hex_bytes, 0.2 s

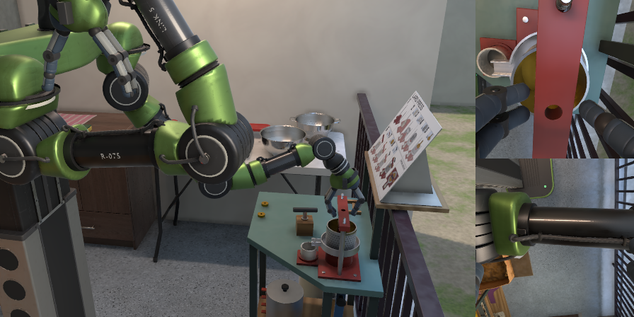R -249 193 751, 0 100 0, 98 0 -20, 126, tips 0 -75 146, 12 74 147, -12 74 147. L 335 762 1309, 6 100 -1, 98 -6 -17, 44, tips 0 31 145, 12 -31 146, -12 -30 147. Base. Camera 1762, 0 40 92, 100 1 0

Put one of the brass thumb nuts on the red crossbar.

8008008008008008000008008008008008008008008008008028017CF800800800A64800800800800800800800800800800800800
